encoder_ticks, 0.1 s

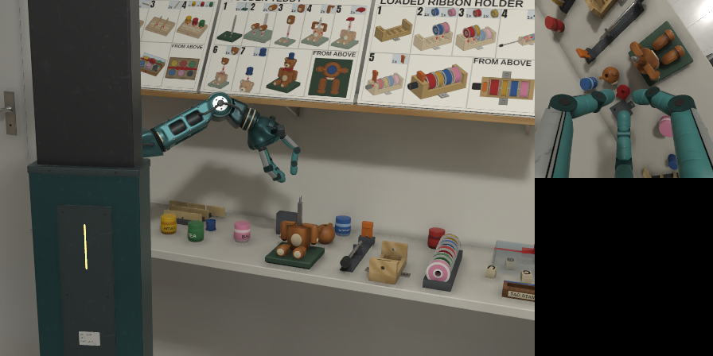R joints 64 -4 120 -25 -52 -156, 207 -404 203, 3 -47 -88, -8 88 -47, 25, tips 0 -22 151, 18 10 150, -17 10 150. Torso joints 758. Base. Camera -1573 -461 641, 97 6 -24, 6 -100 2
2775,2000,3417,1761,1451,271,25,0,-22,151,18,10,150,-17,10,150,758,0,0,2048

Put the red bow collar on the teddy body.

2787,2012,3418,1776,1425,261,26,0,-21,152,18,10,152,-17,10,152,758,0,0,2048
